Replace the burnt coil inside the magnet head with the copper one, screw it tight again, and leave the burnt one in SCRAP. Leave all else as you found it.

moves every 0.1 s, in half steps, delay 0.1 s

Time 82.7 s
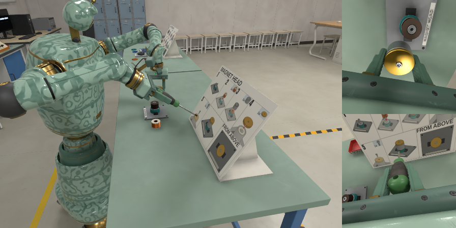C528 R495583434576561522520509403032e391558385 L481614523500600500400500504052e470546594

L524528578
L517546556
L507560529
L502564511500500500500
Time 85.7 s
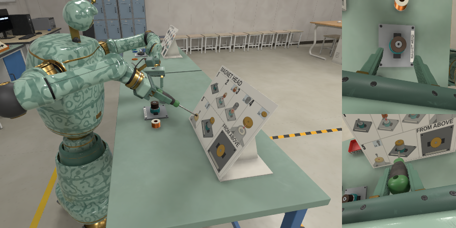C528 R495583434576561522520509403032e391558385 L476610515498588453400500504064e467559613

L502538484
L501550478
L500550475
L499544479
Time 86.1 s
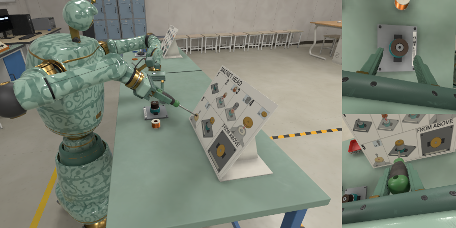C528 R495583434576561522520509403032e391558385 L476617512498588453400500504064e469563609

L498534483
L498520491
L497508495
hold
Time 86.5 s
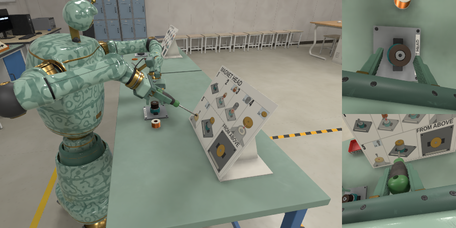C528 R495583434576561522520509403032e391558385 L476625508498588453400500504064e470567606

hold
hold
L500498500500500500460
L500498500500500500460
L500498500500500500460
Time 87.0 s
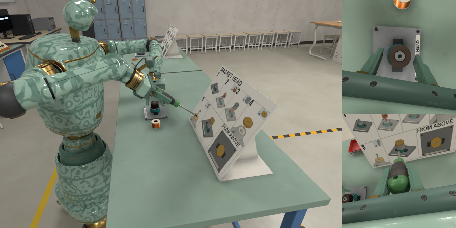C528 R495582434576561522520509403032e391558385 L476625508498588453400500504062e471568605

L500500502500498500490
L500500502500500500490
L498500501500500500490
hold
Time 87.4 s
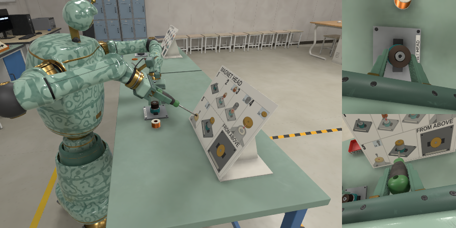C528 R495582434576561522520509403032e391558385 L476625508498588453400500504041e471568605

hold
hold
hold
L500482500
L500464500
